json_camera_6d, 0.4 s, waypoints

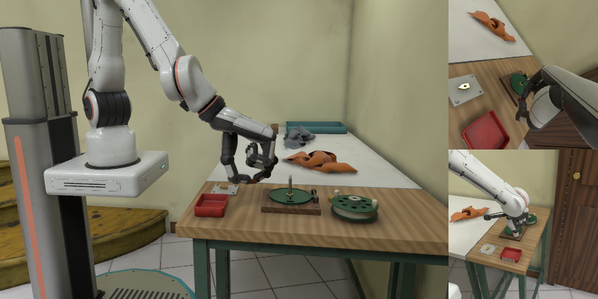R 69 82 739, 13 98 14, 95 -16 26, 0, tips 25 52 154, 27 80 157, 9 64 89, -14 60 79, -31 59 72. Base. Camera 310, -2 -97 -22
{"arm": {"position": [0.069, 0.082, 0.739], "rotation": [-0.277, -0.096, 0.956, 0.952, -0.161, 0.260], "gripper": 0.000, "thumb": [0.025, 0.052, 0.154], "index": [0.027, 0.080, 0.157], "middle": [0.009, 0.064, 0.089], "ring": [-0.014, 0.060, 0.079], "little": [-0.031, 0.059, 0.072]}, "base": [0.000, 0.000, 0.000]}

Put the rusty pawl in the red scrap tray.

{"arm": {"position": [-0.022, 0.079, 0.736], "rotation": [-0.718, 0.076, 0.692, 0.685, -0.103, 0.721], "gripper": 0.000, "thumb": [0.026, 0.064, 0.148], "index": [0.028, 0.067, 0.149], "middle": [0.009, 0.063, 0.089], "ring": [-0.015, 0.059, 0.080], "little": [-0.030, 0.059, 0.073]}, "base": [0.000, 0.000, 0.000]}
